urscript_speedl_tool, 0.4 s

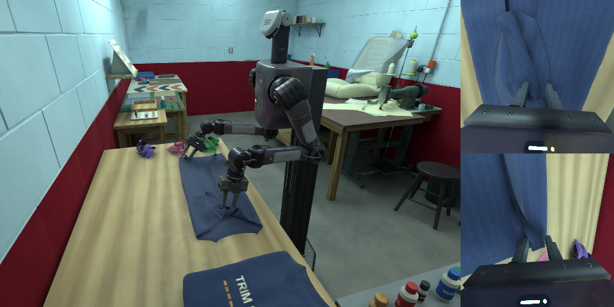R -255 634 1327, -59 78 -19, -75 -62 -21, 34. L -6 631 865, -19 98 -6, 94 19 27, 35. Base. Camera 1463, 0 42 91, 100 0 0

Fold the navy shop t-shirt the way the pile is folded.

speedl(in_tool([-0.001, -0.003, -0.018, 0.00, 0.00, 0.00]), a=5) # right
rq_move(174) # right
speedl(in_tool([-0.001, 0.005, -0.012, -0.06, 0.00, 0.00]), a=5) # left
rq_move(174) # left
set_base([0.000, 0.000, 0.000])
